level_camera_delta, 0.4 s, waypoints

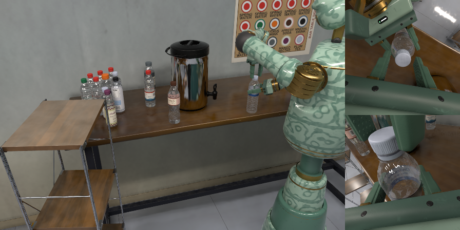R 421 653 1498, -89 32 33, 35 0 94, 56. L 440 563 1492, 0 100 -1, -88 0 -48, 46. Base. Camera 1839, -1 47 88, 100 3 0

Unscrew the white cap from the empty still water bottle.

R500501501500501500499 L500505500500500500500 B500500501
